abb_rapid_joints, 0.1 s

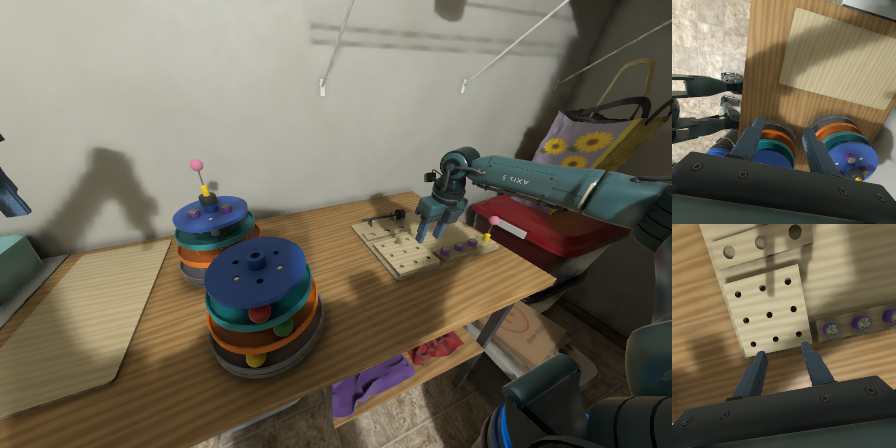R joints 110 72 -111 90 -85 81 16, 480 -449 110, 13 1 -99, 0 -100 -1, 48. L joints 133 43 -109 84 -60 105 130, 461 252 331, 0 -1 -100, 100 0 0, 54. Torso joints 274. Base. Camera 112 -33 463, 78 -31 -54, -37 -93 0
T_ROB_R: MoveAbsJ [110.4,71.8,-111.1,89.6,-85.3,81.0,16.4], vmax, fine, tool0;
T_ROB_R: g_MoveTo 47.7;
T_ROB_L: MoveAbsJ [133.3,42.6,-108.5,83.7,-60.0,104.9,129.8], vmax, fine, tool0;
T_ROB_L: g_MoveTo 53.9;
Set_torso [274.3];
Set_base [0.0,0.0,0.0];

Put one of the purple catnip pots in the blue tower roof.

T_ROB_R: MoveAbsJ [106.9,69.8,-111.2,77.0,-83.2,82.7,5.7], vmax, fine, tool0;
Set_base [-0.1,0.0,0.0];
